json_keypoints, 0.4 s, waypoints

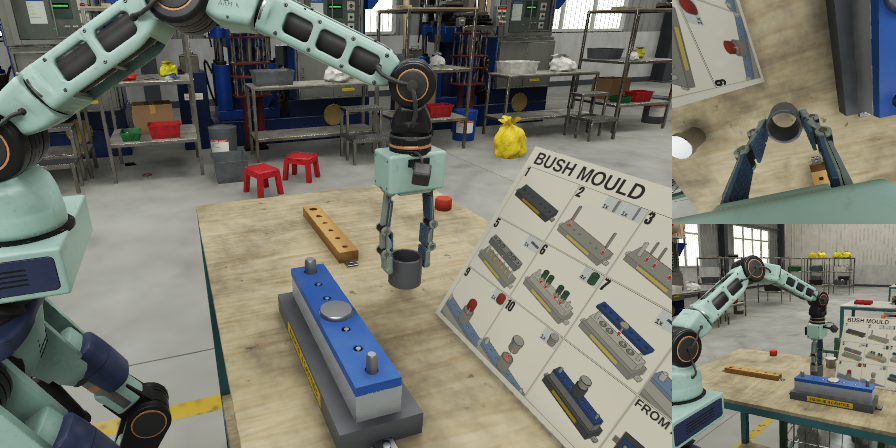R 626 -209 78, 1 0 -100, -100 0 -1, 55. Base. Camera 289 -852 431, 29 88 -38, 95 -32 -1
{"arm": {"points": [624.2, -209.0, 197.8, 662.8, -209.2, 78.2, 588.2, -209.3, 77.4]}, "base": [0.0, 0.0, 0.000]}

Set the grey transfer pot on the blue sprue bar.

{"arm": {"points": [510.2, -293.2, 269.4, 544.0, -293.2, 149.7, 478.5, -293.3, 149.1]}, "base": [-0.1, -0.2, 0.000]}
